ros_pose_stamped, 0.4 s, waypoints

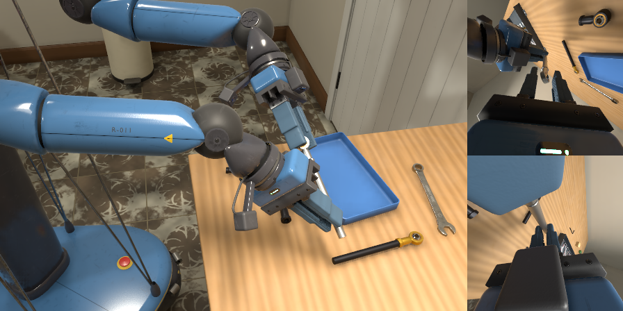R 654 79 106, 75 21 -63, 62 14 78, 11. L 569 164 158, 69 -58 -44, 21 74 -64, 32. Camera 715 -350 627, -34 64 -69, 88 47 0
right_pose: {position: {x: 0.6535, y: 0.0793, z: 0.1062}, orientation: {x: 0.557, y: 0.711, z: 0.346, w: 0.255}}
right_gripper: {position: 0.0109}
left_pose: {position: {x: 0.5693, y: 0.1640, z: 0.1580}, orientation: {x: -0.040, y: 0.848, z: -0.358, w: 0.389}}
left_gripper: {position: 0.0316}

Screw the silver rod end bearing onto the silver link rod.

right_pose: {position: {x: 0.6533, y: 0.0793, z: 0.1066}, orientation: {x: 0.557, y: 0.711, z: 0.346, w: 0.254}}
right_gripper: {position: 0.0000}
left_pose: {position: {x: 0.5690, y: 0.1638, z: 0.1583}, orientation: {x: -0.426, y: 0.735, z: -0.497, w: 0.178}}
